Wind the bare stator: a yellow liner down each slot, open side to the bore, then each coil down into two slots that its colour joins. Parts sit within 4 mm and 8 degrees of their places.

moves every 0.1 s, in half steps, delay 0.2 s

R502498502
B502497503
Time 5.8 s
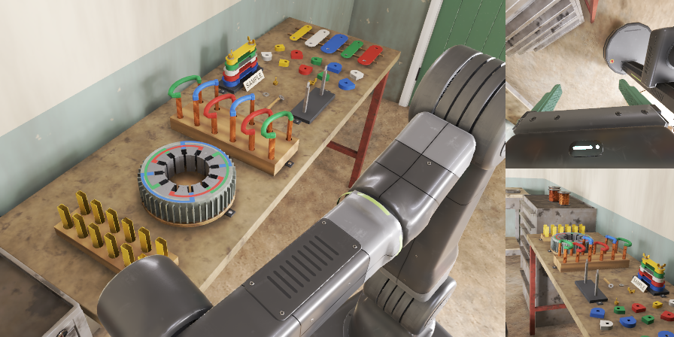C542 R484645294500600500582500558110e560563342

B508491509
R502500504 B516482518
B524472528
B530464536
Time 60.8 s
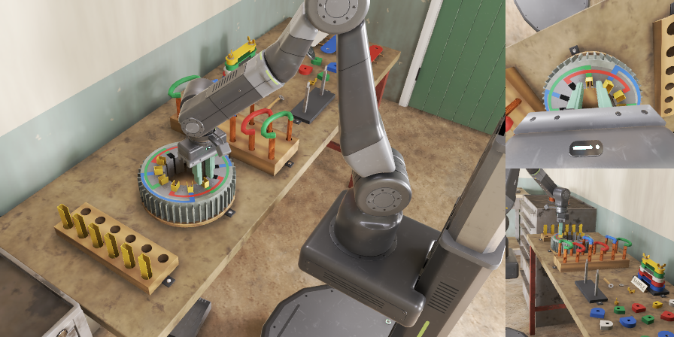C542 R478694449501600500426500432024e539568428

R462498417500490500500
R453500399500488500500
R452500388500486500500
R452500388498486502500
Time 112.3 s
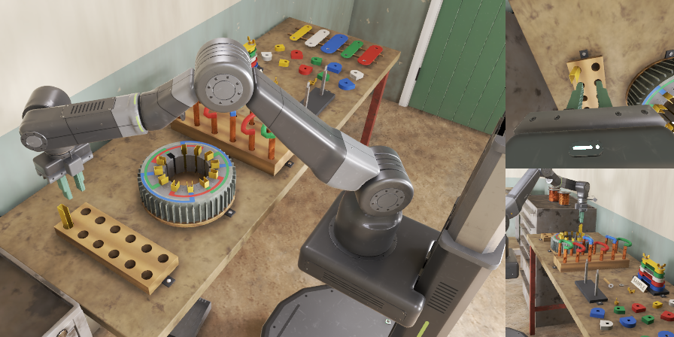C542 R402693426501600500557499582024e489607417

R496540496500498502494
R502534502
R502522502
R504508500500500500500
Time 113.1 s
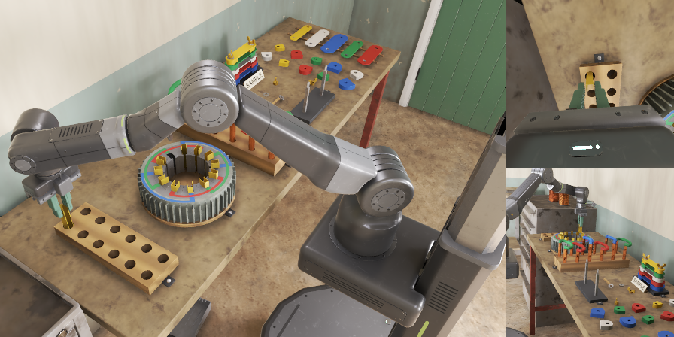C542 R398702423500600500554500584018e486613416

hold
hold
R502498500500500500497
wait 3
R502498500500500500497
hold
R504498500500500500497
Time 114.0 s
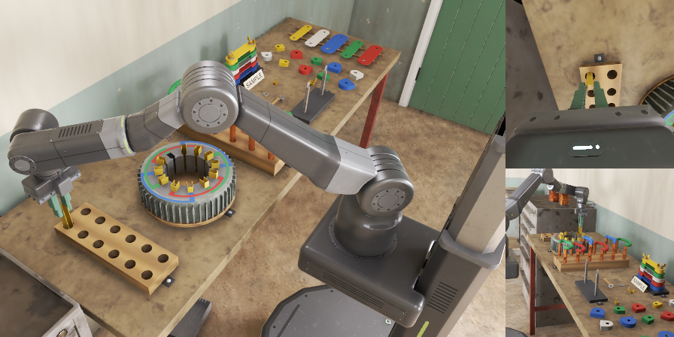C542 R398702423500600500554500584013e486613416

hold
R502494502
R502484502
R502468502
R504442500
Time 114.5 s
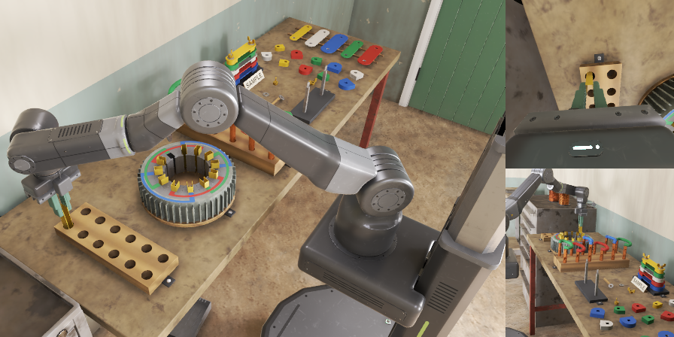C542 R398701424500600500554500584013e486613416

R508418505
R521406517500502500500
R536406535500506496500
R556426556500508494500
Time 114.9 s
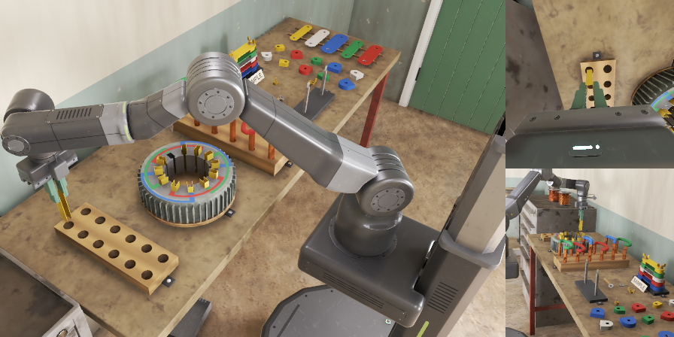C542 R400686425500600500554500584013e490606417

R573450573501510492500
R584474584501512490500
R588490586501514490500
R588498586501514490500
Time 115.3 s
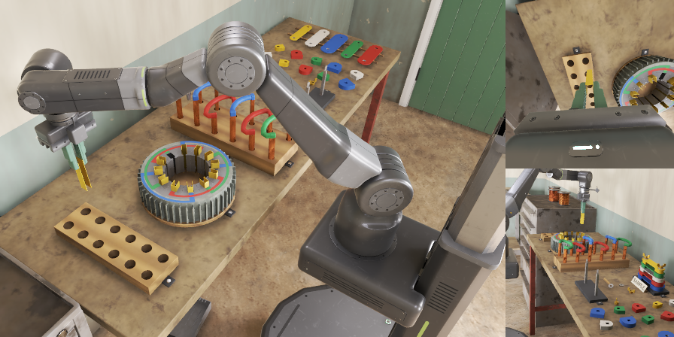C542 R414674440506600500560496580013e500594424

R588498586501512490500
R588498586501512490500
R586498586501512490500
R583502582501512492500
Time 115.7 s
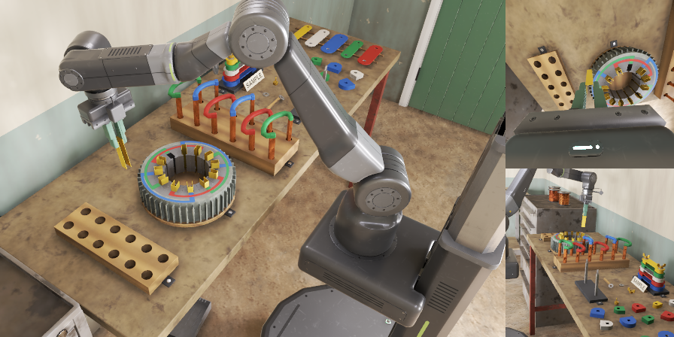C542 R433674458513599499567492574013e509586433

R575508573501512492500
R558520556500508494500
R540534537500504496500
R521532517
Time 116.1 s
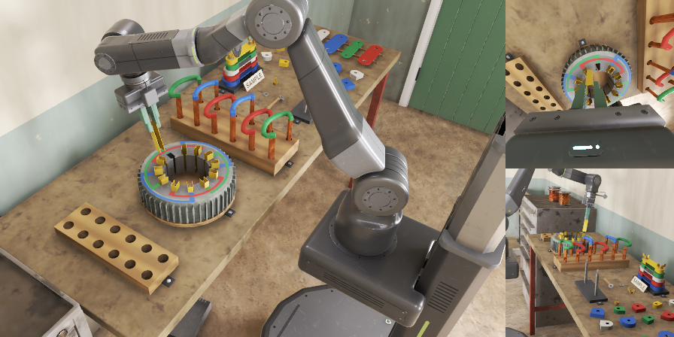C542 R448677474518598498572488568013e515582440

R508522507502502498500
R502510500
R502502498500500500500
hold
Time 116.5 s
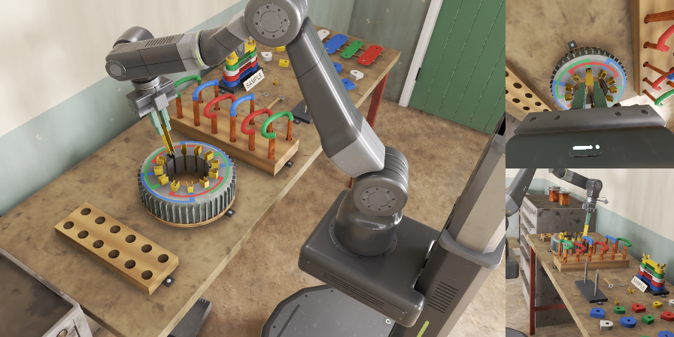C542 R451682476519598498573487567013e514583441

hold
R500504500
R500510500
R498508500
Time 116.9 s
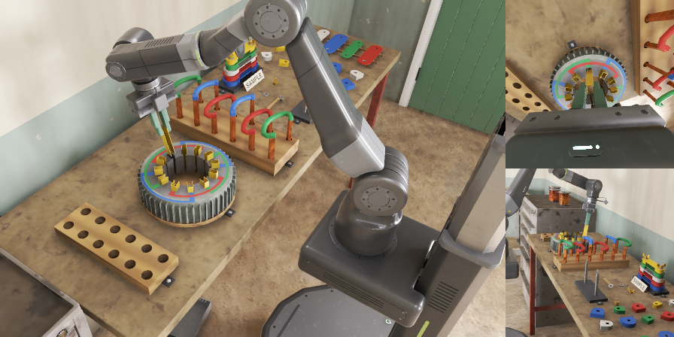C542 R451682476519598498573487567013e514583441

R498502502500500502500
R504502500501500510500
R510504499501500516500
R510502499501500512500
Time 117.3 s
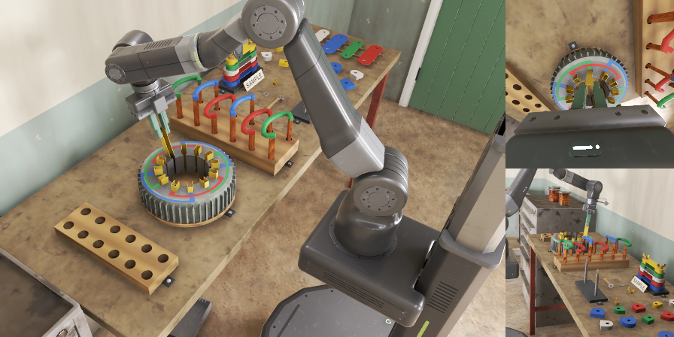C542 R450684476517599498573489567013e515583442

hold
hold
hold
R510510499501498512500
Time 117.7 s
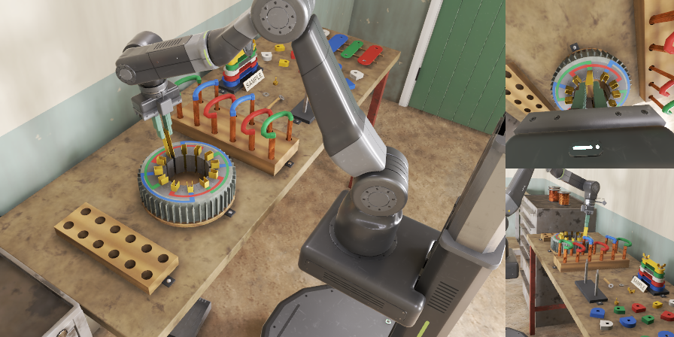C542 R451684476511599499574492567013e517581441

R516524499503498520500
R516540499501500516500
R510554499499500508500
R504556498500500504500
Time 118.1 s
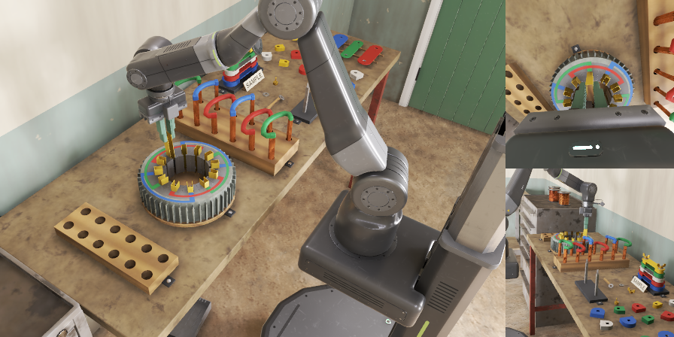C542 R453689476501600500574499568013e520579441

R504548500
R502530500
R502516500500500500511
hold
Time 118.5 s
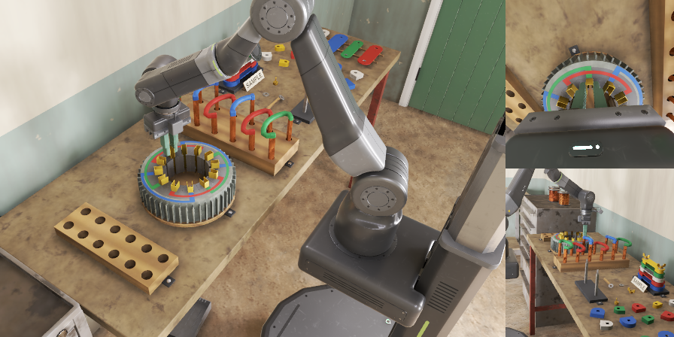C542 R454700476500600500574501568013e516582442

hold
hold
hold
hold
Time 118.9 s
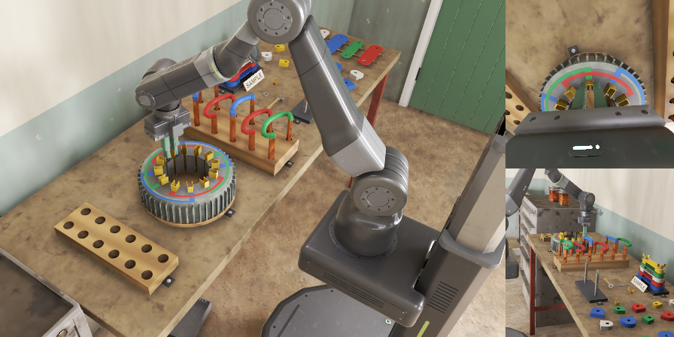C542 R454701476500600500574501568024e516582442

hold
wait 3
R502484500500500500508
R502466500
R506440504500504500500
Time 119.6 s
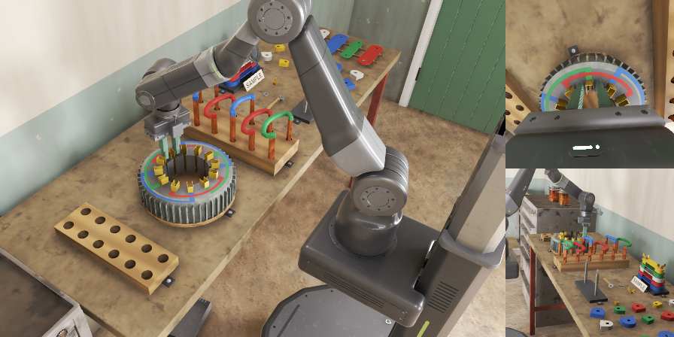C542 R454699476500600500574500568024e517582442

R509422515500512500500
R519424539500526500500
R530442566500542500500
R540468591500560500500
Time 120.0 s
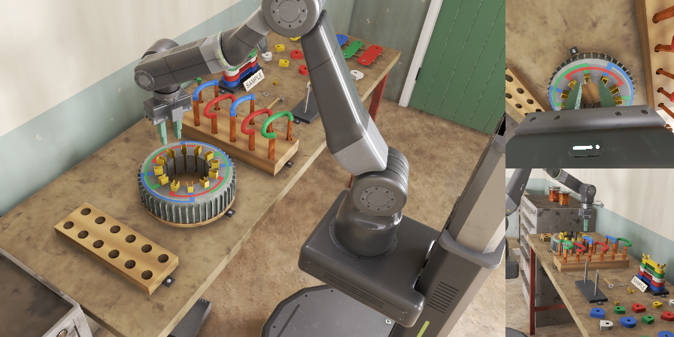C542 R456685480500600500580500560032e524577442

R549486606500572500500
R552498614500576500500
R550500614500576500500
R550500614500576498500
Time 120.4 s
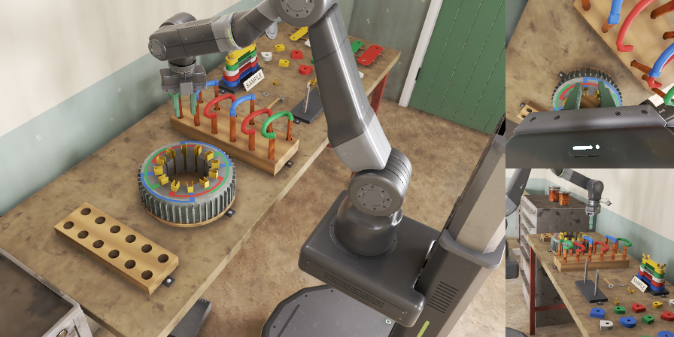C542 R465681502499600499599501514032e528577451

R551498610502574498500
R544498595502564500500
R535500575502552500500
R521504548502532500500
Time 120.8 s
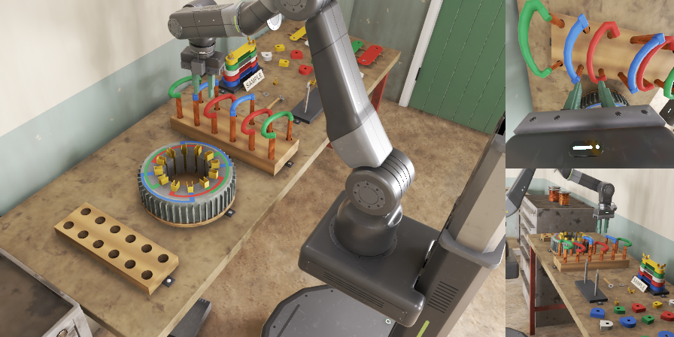C542 R475681525500600499592500461032e529580463

R510510523500516500500
R504526506500506500500
R502542500
R502554498
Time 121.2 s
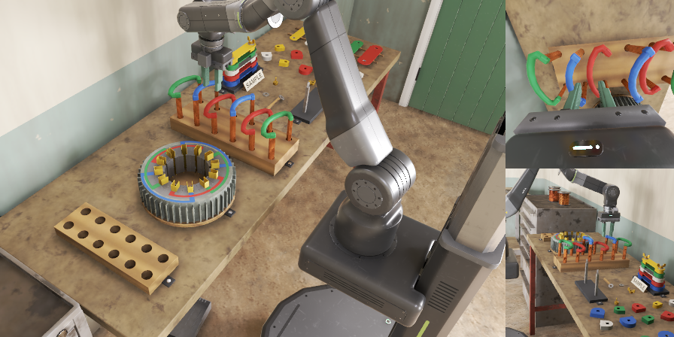C542 R478684532500600499584500446032e529583468

R500556498
R500542498
R502524496500500500494
R502510496
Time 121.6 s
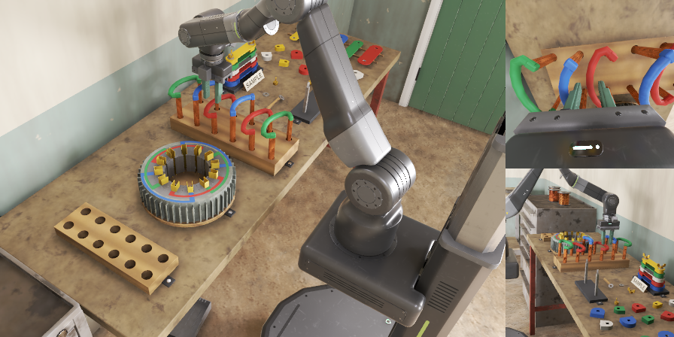C542 R478695533500600500584500446032e525586471

R502504498
R500502500
hold
hold
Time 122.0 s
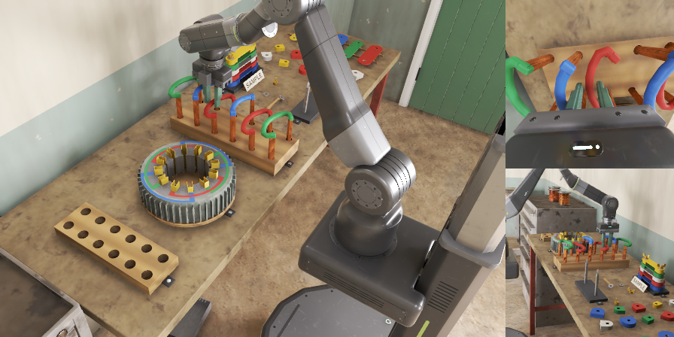C542 R478697532500600499584500446026e525587471

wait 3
R502498498502500500474
hold
R500498498500500500500
R500498498
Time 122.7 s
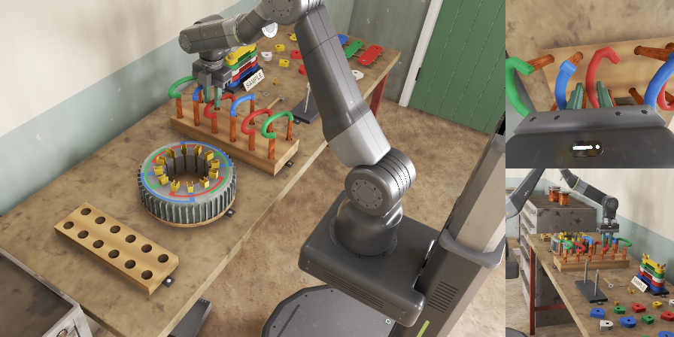C542 R478697532500600500584500446026e525587471

hold
hold
R502492498
R502478498
R502454498
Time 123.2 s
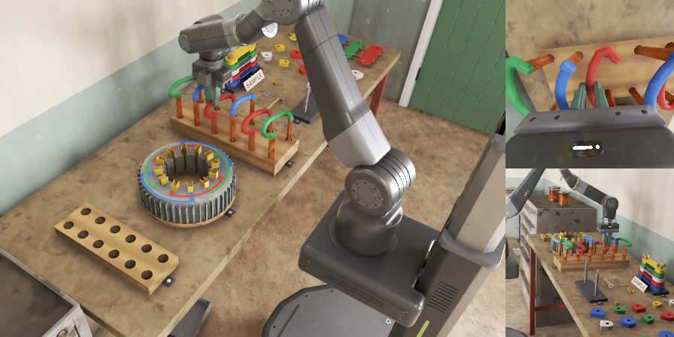C542 R478697532500600500584500446015e525587471

R500426498
R499410492500502500500
R493404481500506500500
R483420459500512500500
